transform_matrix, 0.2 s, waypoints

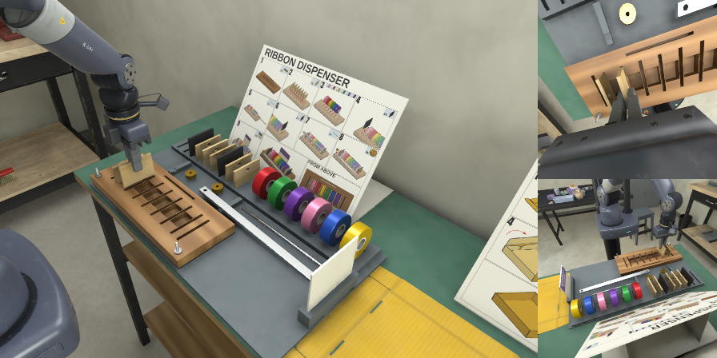R 431 199 88, 0 -1 -100, 0 -100 1, 6. Base. Camera 121 -549 637, 55 56 -61, 72 -70 1
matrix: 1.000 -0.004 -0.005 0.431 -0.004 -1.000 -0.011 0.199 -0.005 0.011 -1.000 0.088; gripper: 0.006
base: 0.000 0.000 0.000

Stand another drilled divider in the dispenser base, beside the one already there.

matrix: 1.000 -0.004 0.002 0.430 -0.004 -1.000 -0.009 0.199 0.002 0.009 -1.000 0.081; gripper: 0.000
